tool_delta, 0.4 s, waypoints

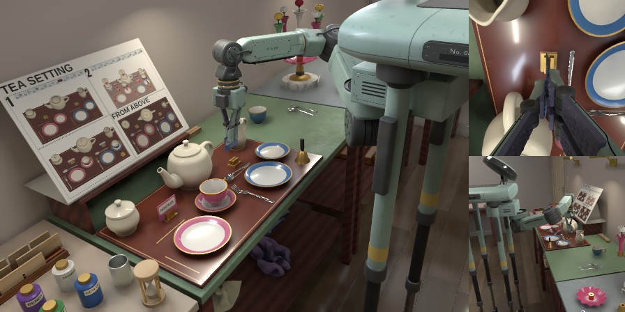R -60 531 1085, -6 99 -8, 83 0 -55, 1. Base. Camera 643, -4 49 87, 100 9 0

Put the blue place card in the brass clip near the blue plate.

R501502526500500500499 B500500500
